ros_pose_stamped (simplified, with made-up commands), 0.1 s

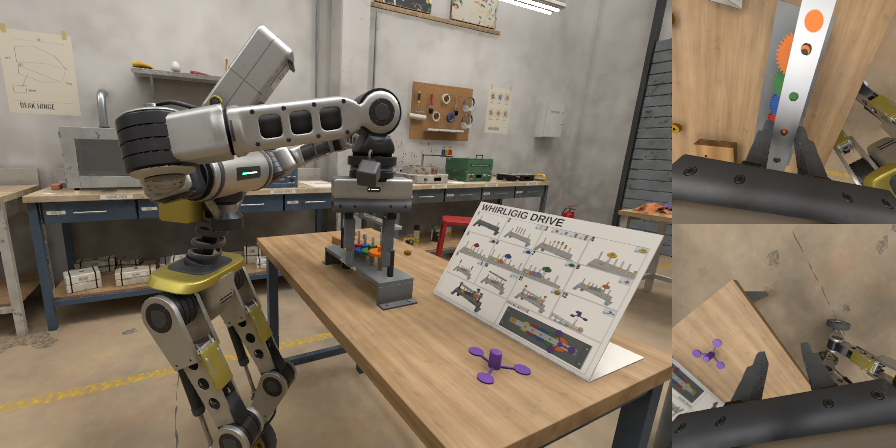R 500 -322 245, 0 0 -100, -93 -37 0, 43. L 394 195 213, 0 0 -100, -75 -67 0, 28. Base. Camera 592 -811 407, -27 94 -22, 96 29 2
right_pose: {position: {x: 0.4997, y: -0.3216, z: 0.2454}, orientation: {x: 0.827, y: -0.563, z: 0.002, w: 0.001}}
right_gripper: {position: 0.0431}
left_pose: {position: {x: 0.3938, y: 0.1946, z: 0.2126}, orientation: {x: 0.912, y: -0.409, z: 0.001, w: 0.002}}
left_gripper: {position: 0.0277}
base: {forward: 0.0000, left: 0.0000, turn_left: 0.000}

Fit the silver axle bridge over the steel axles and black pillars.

right_pose: {position: {x: 0.4996, y: -0.3215, z: 0.2455}, orientation: {x: 0.827, y: -0.563, z: 0.002, w: 0.001}}
left_pose: {position: {x: 0.3919, y: 0.1928, z: 0.2024}, orientation: {x: 0.912, y: -0.409, z: 0.000, w: 0.002}}
left_gripper: {position: 0.0173}
